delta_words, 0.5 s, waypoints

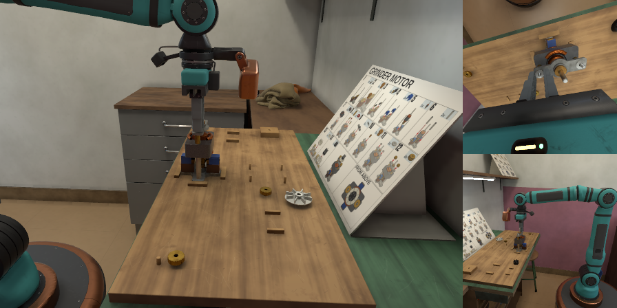R -67 201 664, 0 100 0, 4 0 100, 16. Camera 357, 1 38 93, 100 -2 0

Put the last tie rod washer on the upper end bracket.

R down 3 near 1 tipaway 0 open 10
